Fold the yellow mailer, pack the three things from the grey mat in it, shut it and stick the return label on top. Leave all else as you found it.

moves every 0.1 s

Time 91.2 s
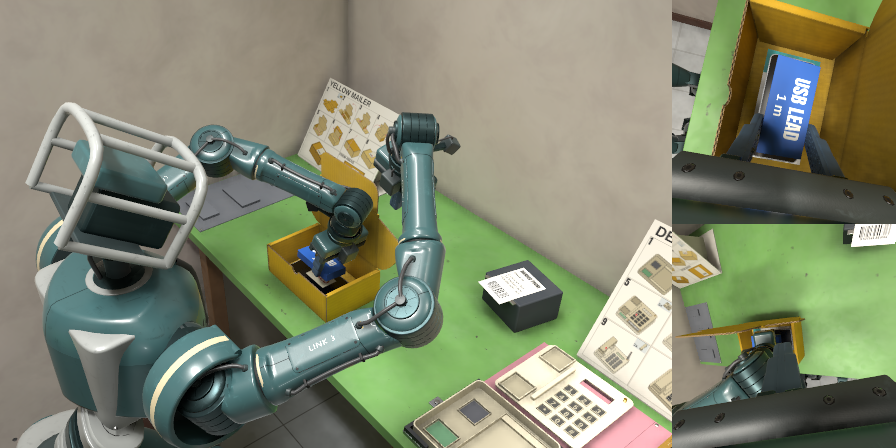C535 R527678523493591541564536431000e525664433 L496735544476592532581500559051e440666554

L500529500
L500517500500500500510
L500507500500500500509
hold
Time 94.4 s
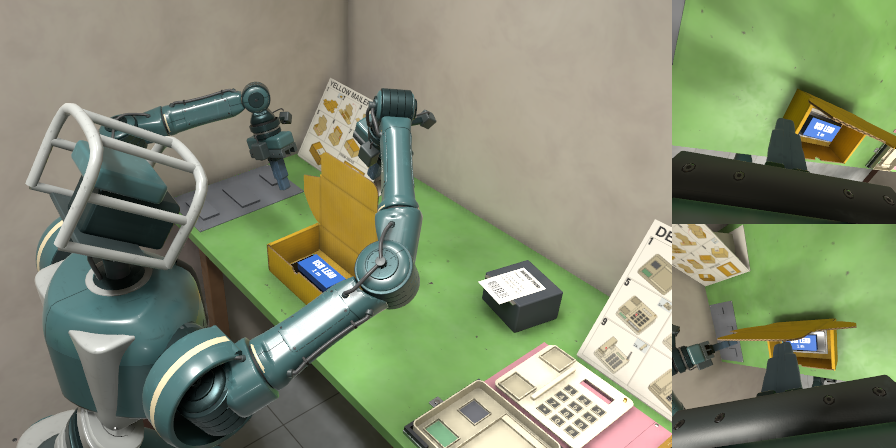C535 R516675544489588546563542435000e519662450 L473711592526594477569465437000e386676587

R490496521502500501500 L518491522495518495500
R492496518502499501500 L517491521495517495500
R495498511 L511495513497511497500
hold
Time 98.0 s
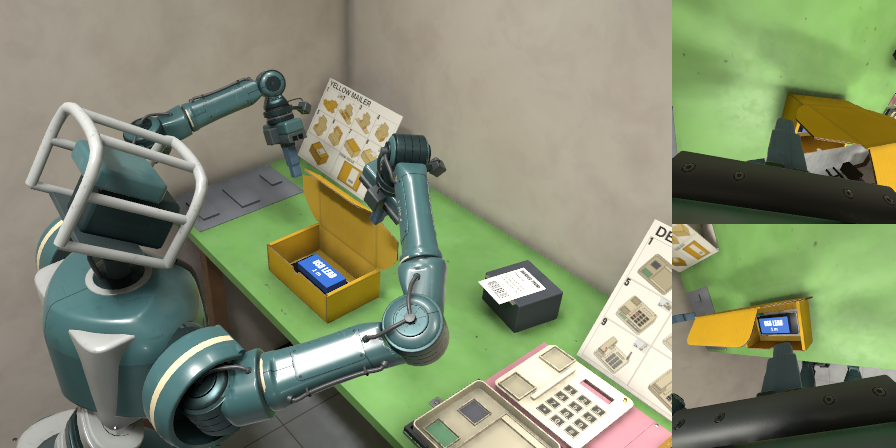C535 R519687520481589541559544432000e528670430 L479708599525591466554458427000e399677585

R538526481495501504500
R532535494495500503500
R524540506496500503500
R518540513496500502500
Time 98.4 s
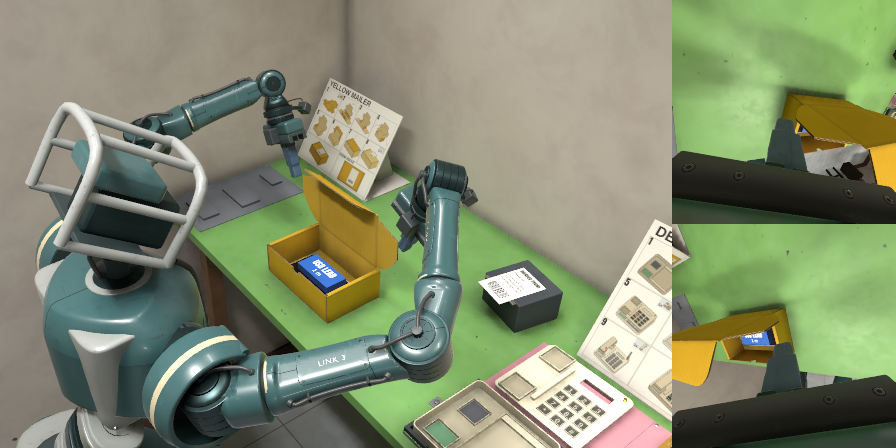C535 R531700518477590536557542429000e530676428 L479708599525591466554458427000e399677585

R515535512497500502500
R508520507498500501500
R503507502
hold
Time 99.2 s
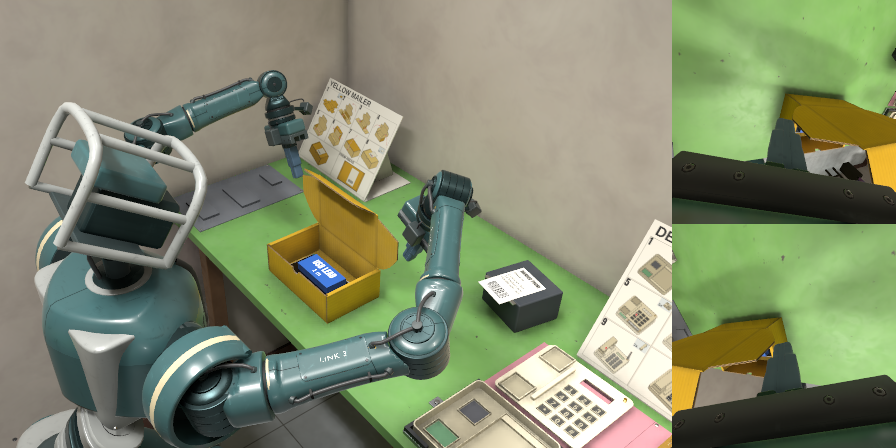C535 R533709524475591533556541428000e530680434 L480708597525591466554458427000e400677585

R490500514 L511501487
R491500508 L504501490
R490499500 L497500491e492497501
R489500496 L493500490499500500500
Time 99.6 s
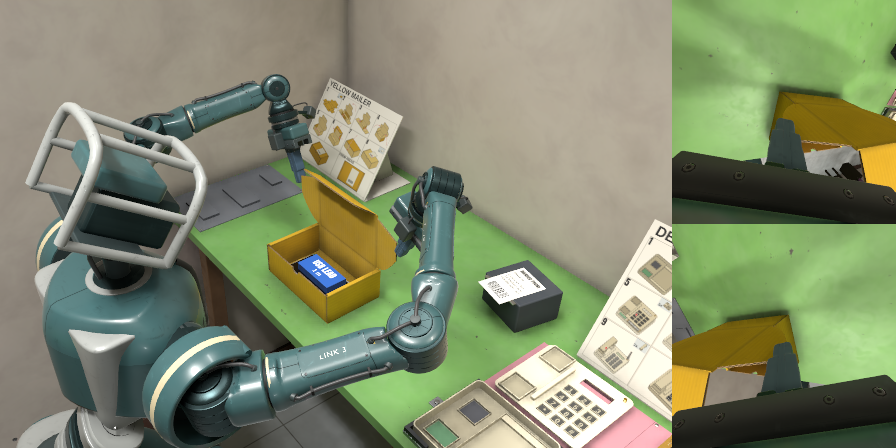C535 R530709526475591533556541428000e530680436 L481708593525591466554458427000e399676585

R486500495 L492499487
R483500496 L492499485
R479500496e501497493 L492499481
R476499498e500496493 L493499477
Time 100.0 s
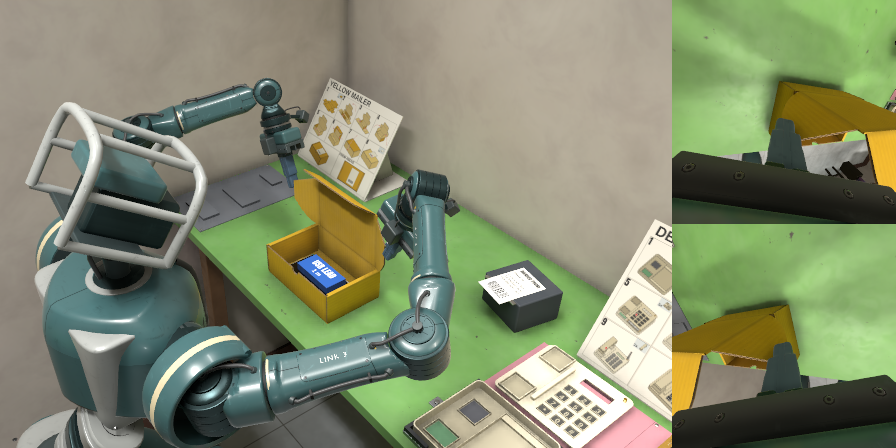C535 R523709524475591532556541428000e530680433 L477708587525591466554458427000e393676586

R473500502 L496499474
R473500506 L499500472
R473500512 L505500471
R474501516 L510500472
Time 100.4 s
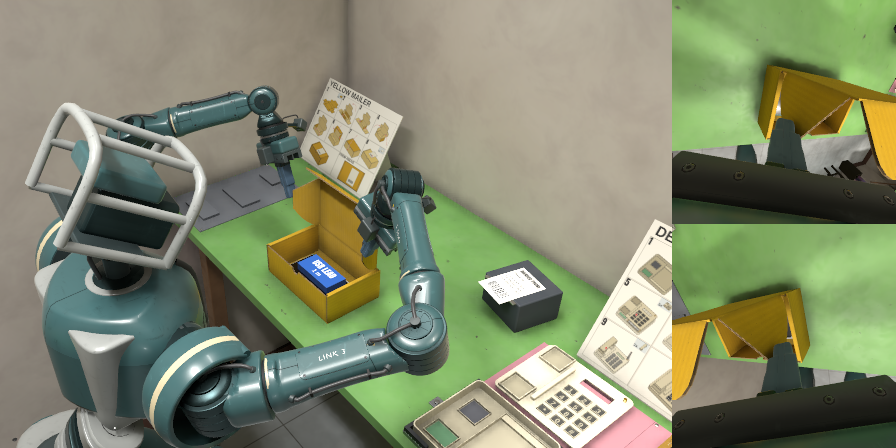C535 R512709527475591533556541428000e530678434 L477708576525591466554458427000e390676586

R477501520 L514500474e509493497
R484500517500501500500 L512500480500499500500e509495498
R501497497497507502500 L498497501499493503500e499496499
R517494477495513503514 L482494522498487506514
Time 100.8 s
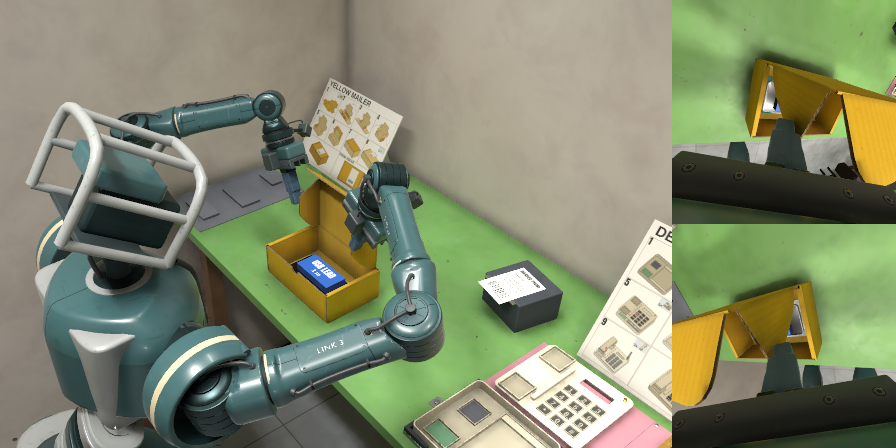C535 R509709529475592532550540423000e528677439 L479708572524591467560459431000e392674586

R522495471495514503500 L478495529498486506500
R519499476495511503500 L481499525499489506500
R518502479495509502500 L485502523499491505500
R518501483496509502526e501497486 L488501522499491504526
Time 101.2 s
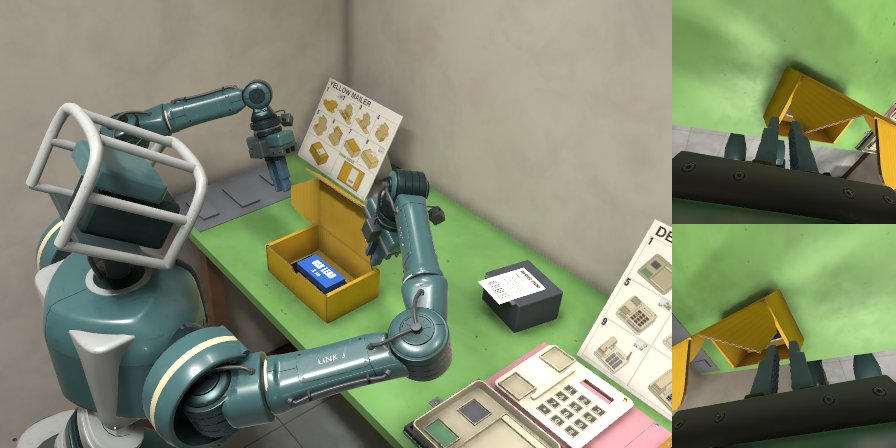C535 R517708519478593529536536414018e530677430 L471707583523592469573463443018e387675586

R519497498496509502500 L502498519500491504500
R520494514496509502500 L519494516500491505500
R521493523496509501500 L528493514499491505500
R520492522496509501500 L527493514499491504500
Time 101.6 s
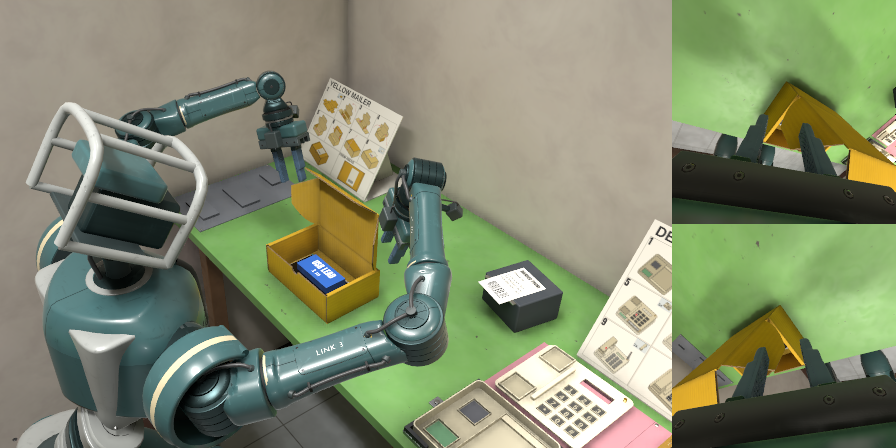C535 R526706524479594527523531408040e529674435 L479705590520593471583468454040e395673585

R513494514498506501500 L517495509500494502500e522492493
hold
hold
hold
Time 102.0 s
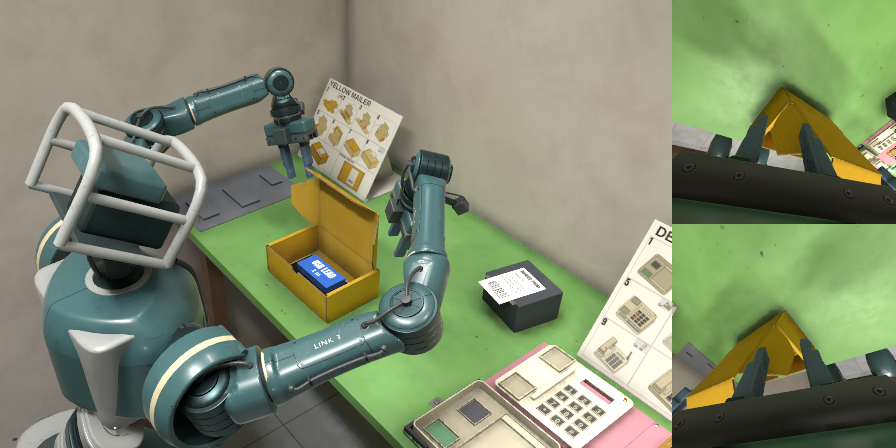C535 R528705526479594526519530407040e527673440 L482704591520594472585469457040e401671583

R500500501
hold
R498500510500500500515 L508500496500500500515
R494500527 L522500488500499500500
R489501534500499500500 L528501481
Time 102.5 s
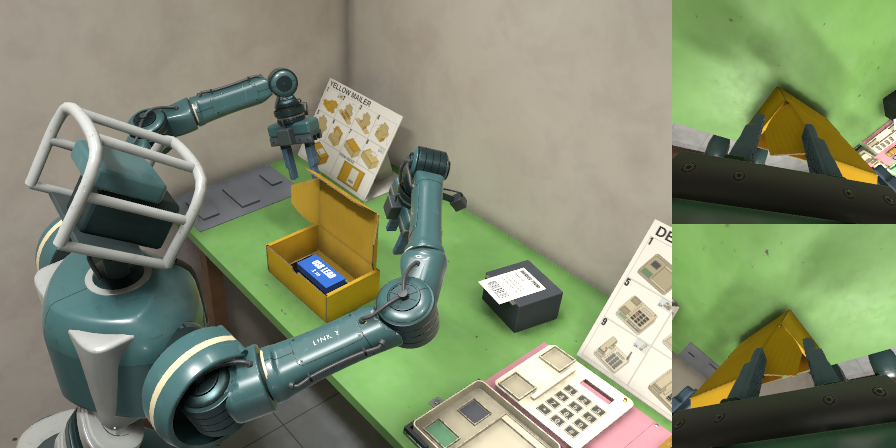C535 R527705529479594527519531407047e526673445 L484704590521594472585469457048e404670582

R483500527 L521501477
R481498517500500499490 L512499477500500500490
R483497512 L507498480
R486498509500500500479 L505498484500500500480
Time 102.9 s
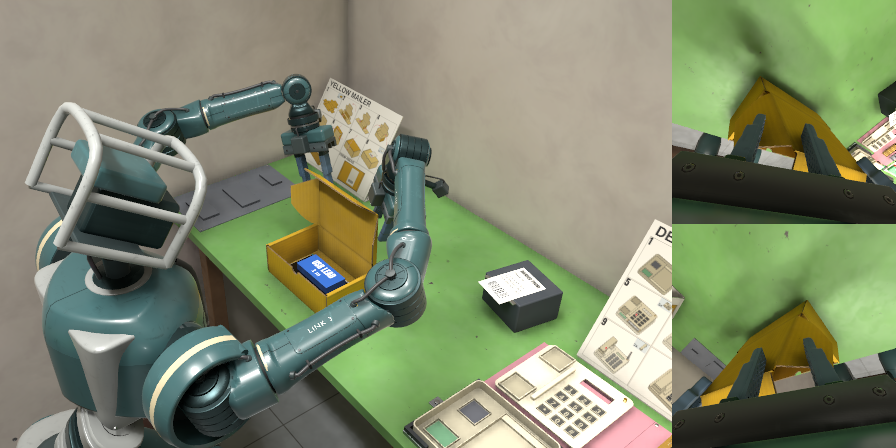C535 R520704540479594526520530407048e522672453 L492704580520594472585469457046e409670580

R490498508 L505498489
R491499506 L505498490
R491500505 L503499490
R488503501 L498502488e493497501
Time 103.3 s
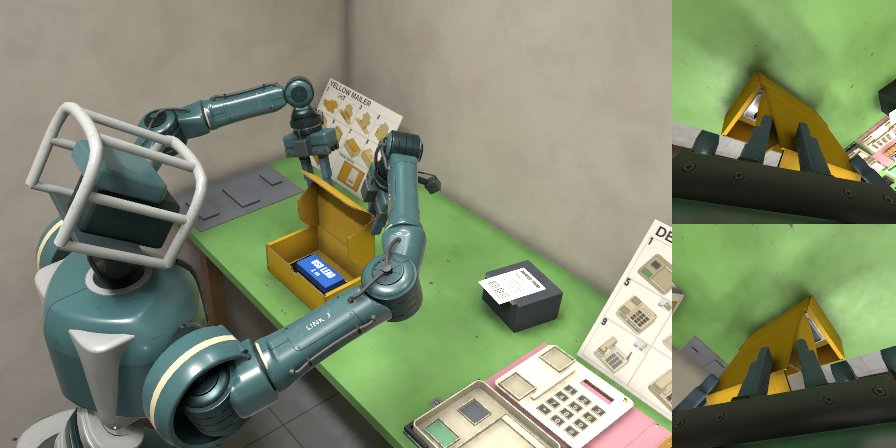C535 R517704542480595525520529407032e521672455 L493704576520594473585470457031e409669580

R485506495 L492505486
R480509489e508502483 L486508483
R477513486e509502481 L482511480
R475516485e508502481 L479515479
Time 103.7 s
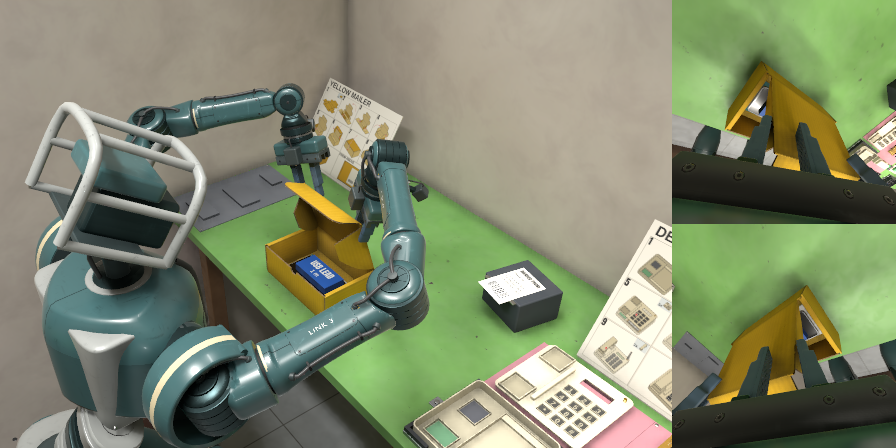C535 R511706539480595526520530407032e524672450 L488706572520594473585470457032e402669582

R476518485e508506483 L479518480
R478521486e507507485 L481521482
R481524487e507509487 L483524483
R484527489 L485527485
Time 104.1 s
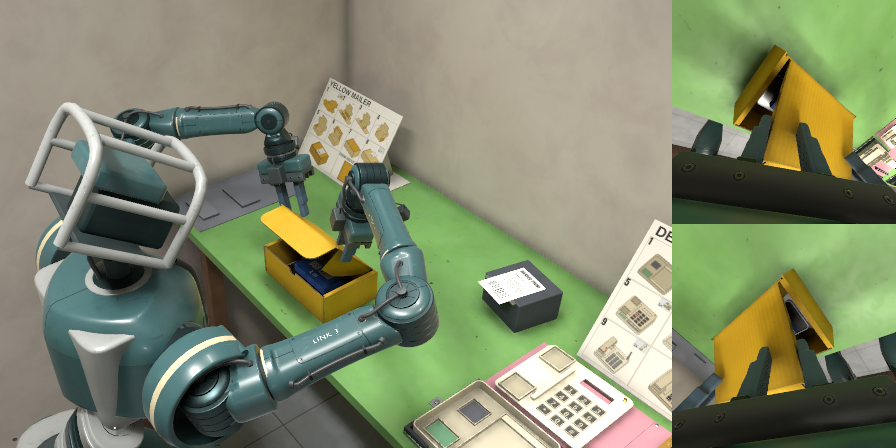C535 R501715532480594526520530407033e527674443 L479714564521594473585469458033e392672585

R486529491 L488530487
R494520493499500501503 L491521494500501501510
R506502494 L495503506
R517485494499500500507 L499486516500500502505
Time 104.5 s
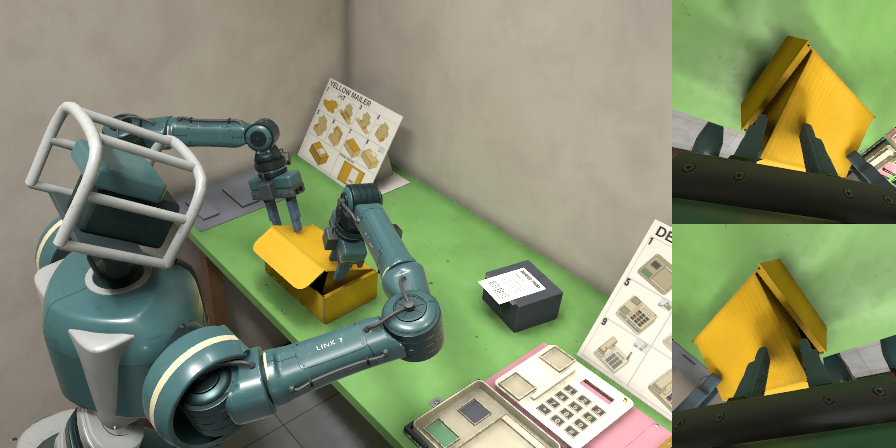C535 R499721528479594527520531407037e528677440 L475721563522594472585468457044e388675586

R521475497 L503476522
R519480496501498499460 L503475517501497502519
R513492492502493498460 L501477506501490502500
R506503489504490498462 L500479496502484503500e498483494
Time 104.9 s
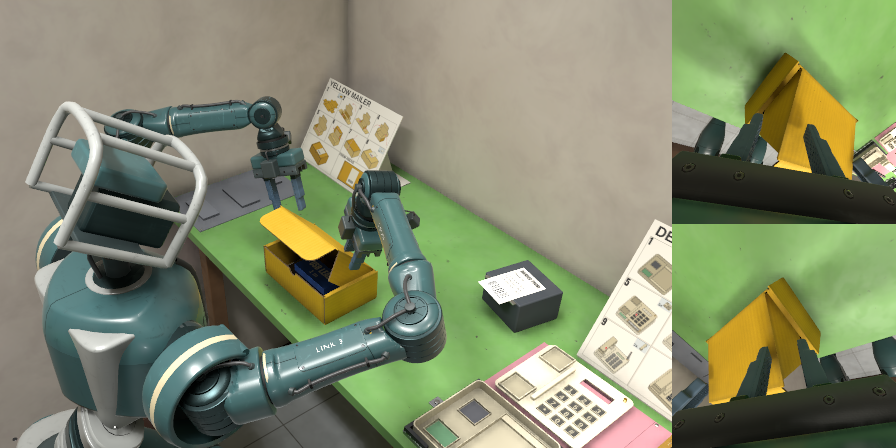C535 R506714526479594527524532408029e529676437 L476711569521594474588470463057e389672585

R502509490504489498500 L499480493502483503500
R499511494504489498500 L500481492502483503500
R498513498505489498500 L500483491502483503500
R495515501505489498500 L502484489502483503500
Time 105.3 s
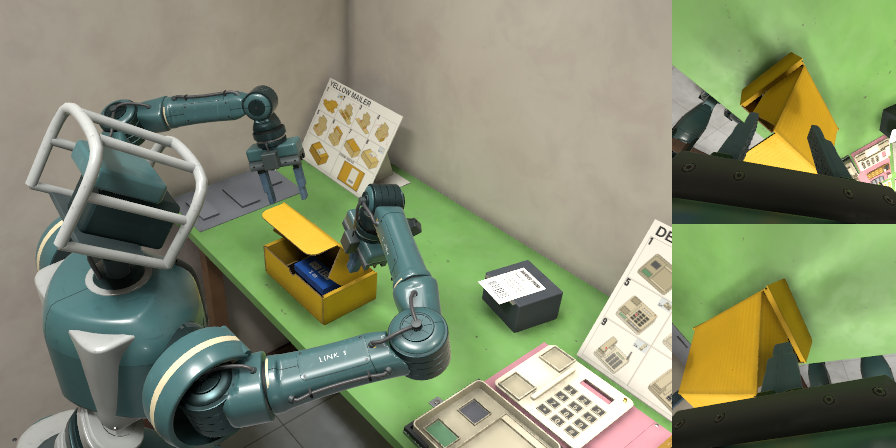C535 R506718523477593530539537416000e530680433 L475703565523596483596475485062e389665583

R495516502504489498500e502508497 L503486487502483503500
R494517503504489497500e501506500 L505489485502483504500
R494517503505489497500 L506491483502482504500
R495513502504492498500 L507493483502483503500
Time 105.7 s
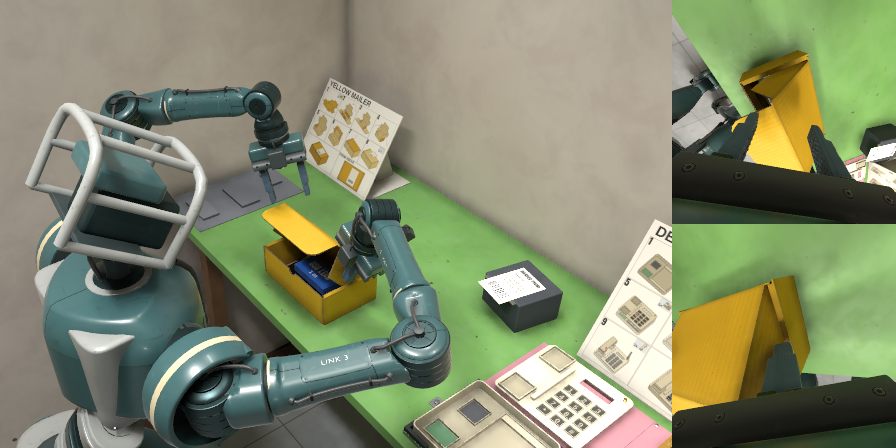C535 R504725524475591532554541426000e531684432 L477698559521597492597480509062e393659579

R497506501502496500500 L507495483502483503500e512482488
L508498482502483503500
L509500482502483503500
R500501500 L510502483502483503500
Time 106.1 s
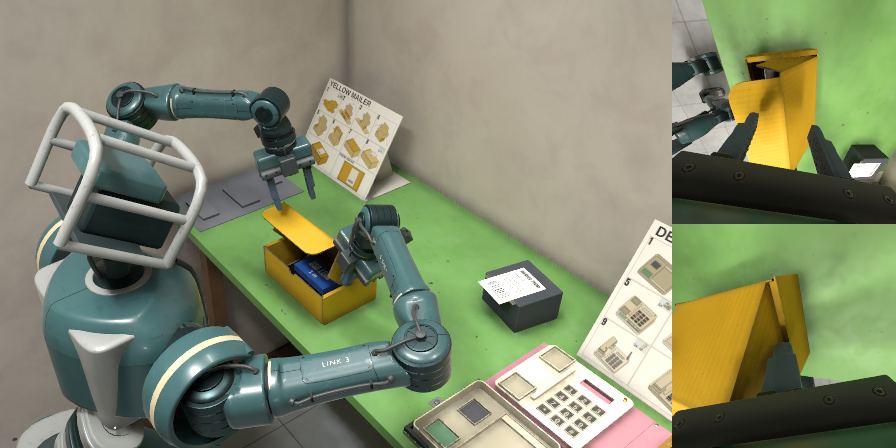C535 R503727525474591533556542429000e531685432 L480697552518598500593483533062e399652574

L510503483502483503500
L510504482502483503500
L510505482502483503500
L508504486501486502500
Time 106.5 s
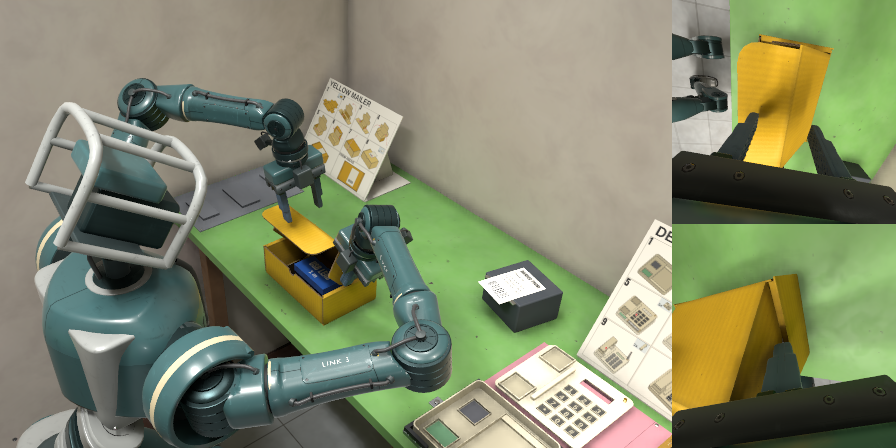C535 R503727525474591533556542429000e531685432 L484698544512599507583486555062e407647567

hold
L500500499
hold
hold
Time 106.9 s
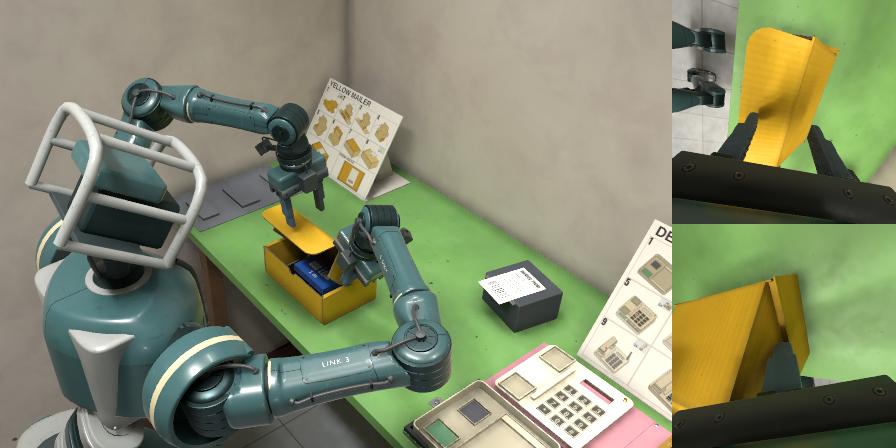C535 R503727525474591533556542429000e531685432 L485699543511599508579486559062e409647566

hold
R496507497 L500503501
R493513495500501500500 L500507502500501501500
R494516496 L500513501e502502501
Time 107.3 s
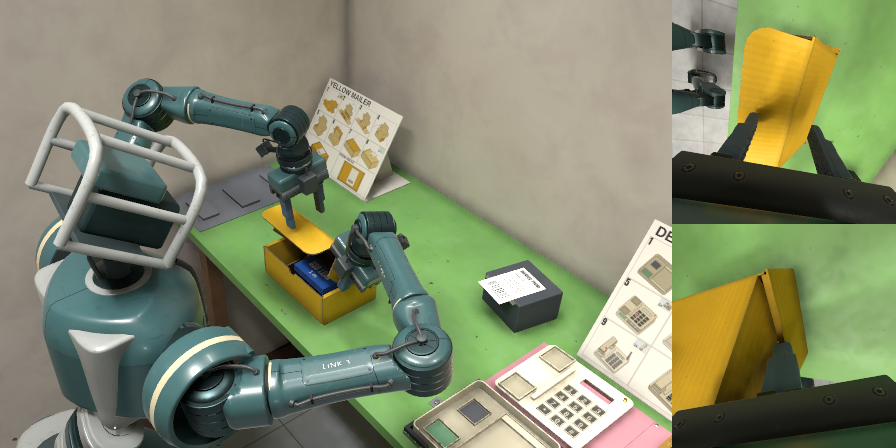C535 R501730523474591533556542429000e531686431 L485700543511599508580487559062e409647566

R498513498 L499516500e501502501
R500512499 L500519501e502504502
R500512499498500500500 L503521503
L505522504
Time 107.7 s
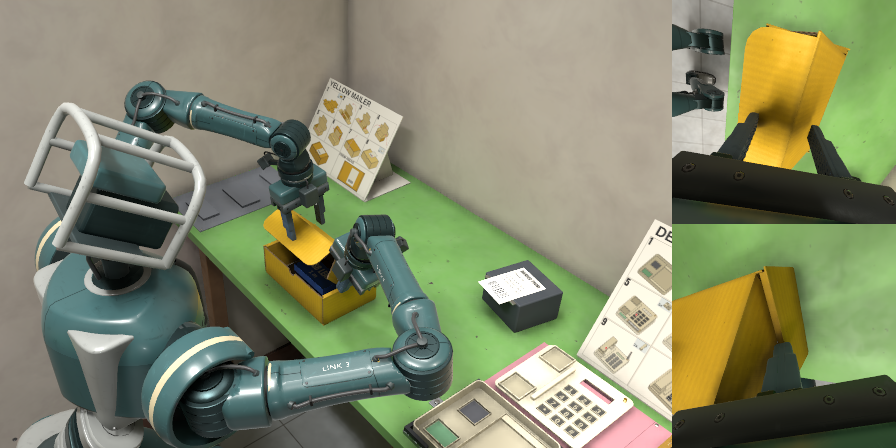C535 R501730523474590535555544429000e532687430 L485707543511599508580487559062e410649567

L506523505
L507523505
L507523506
L504523503500500500500
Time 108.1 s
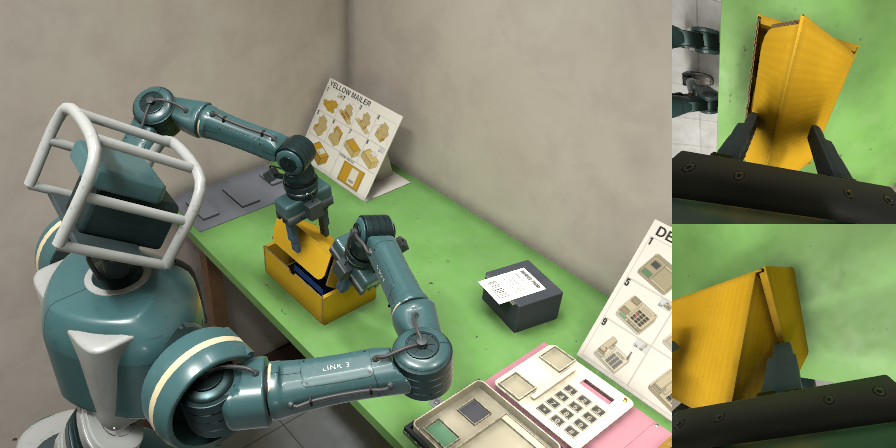C535 R501730523474590535555544429000e532687430 L487717545510599507580487559063e412653569

L500524500500500500503
L498522499
L496518497500500500511
L488512491499500502500e496498500
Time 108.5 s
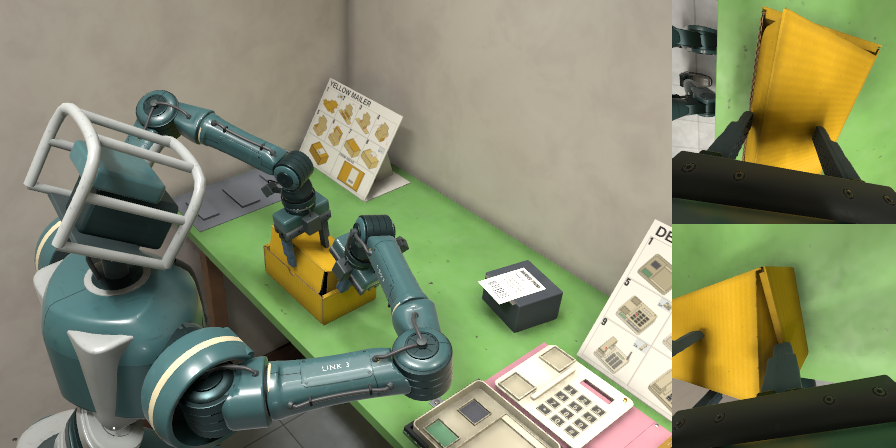C535 R501730523474590535555544429000e532687430 L486724543511599508580487559076e413655570

L480505485497500504500e493495500
L477505482496500506500
R501511499 L480508484495500506500
R504503495502500502500 L486511488495500507500
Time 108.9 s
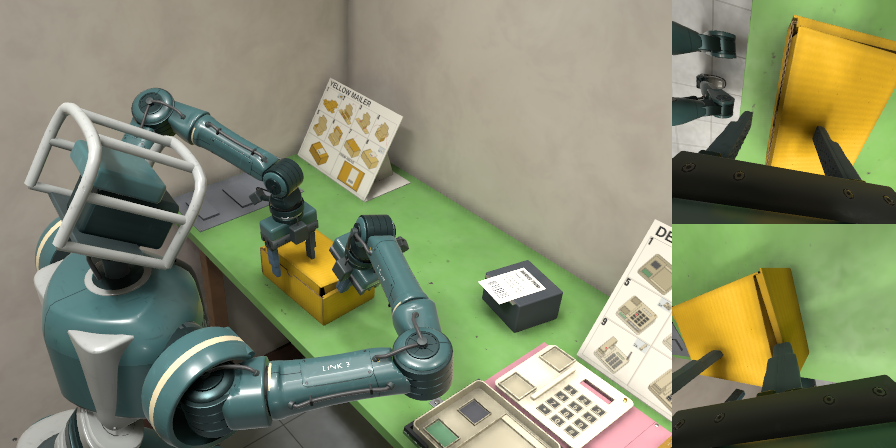C535 R501730523474590535555544429000e532687430 L478726538505600504580493559076e411654571

R508494491507501505534 L490512492495500507500
R510484491508508504500 L494510495
R511476494507514501500 L497505498
R511476496505518499500 L499494499
